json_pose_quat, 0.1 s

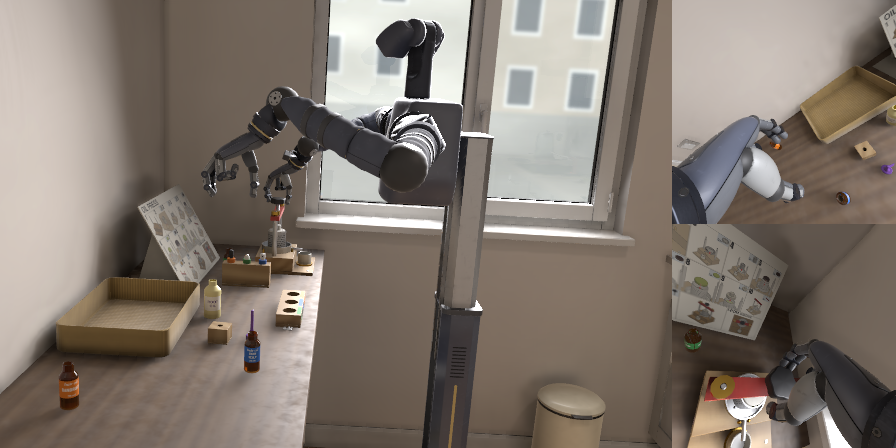R 439 -459 239, -1 -1 -100, 86 -51 -1, 57, tips 15 11 124, 23 82 125, 6 83 125, -10 40 66, -22 39 59. L 489 371 413, 0 0 -100, -100 0 0, 73, tips 15 -3 125, 24 -91 126, 7 -91 125, -10 -40 66, -22 -39 59. Base. Camera 298 1838 682, -3 -98 -22, -100 1 6
{"right": {"position": [0.439, -0.459, 0.239], "rotation": [0.001, -0.868, -0.497, 0.007], "gripper": 0.057, "thumb": [0.015, 0.011, 0.124], "index": [0.023, 0.082, 0.125], "middle": [0.006, 0.083, 0.125], "ring": [-0.010, 0.040, 0.066], "little": [-0.022, 0.039, 0.059]}, "left": {"position": [0.489, 0.371, 0.413], "rotation": [0.000, -0.707, 0.707, 0.001], "gripper": 0.073, "thumb": [0.015, -0.003, 0.125], "index": [0.024, -0.091, 0.126], "middle": [0.007, -0.091, 0.125], "ring": [-0.010, -0.040, 0.066], "little": [-0.022, -0.039, 0.059]}, "base": [0.000, 0.000, 0.000]}

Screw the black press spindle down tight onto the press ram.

{"right": {"position": [0.441, -0.460, 0.240], "rotation": [0.001, -0.768, -0.640, 0.003], "ring": [-0.010, 0.040, 0.065]}, "left": {"position": [0.490, 0.371, 0.413], "thumb": [0.015, -0.002, 0.125], "little": [-0.021, -0.039, 0.059]}}
